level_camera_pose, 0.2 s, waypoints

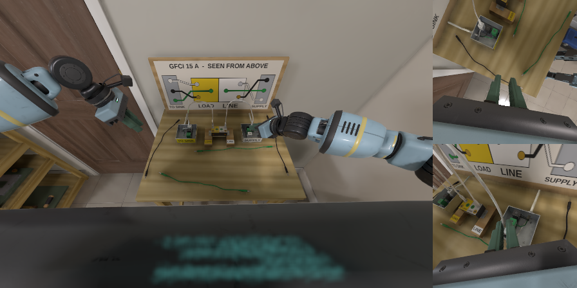R 166 461 456, -45 64 62, 81 0 58, 7. L -275 361 362, 34 94 8, 22 1 -97, 18. Base. Head -1 52. Camera 557, 0 79 61, 100 0 0
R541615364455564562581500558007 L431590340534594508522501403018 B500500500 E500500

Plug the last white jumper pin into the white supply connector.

R542619364456564562581500558000 L432590341 B500499500
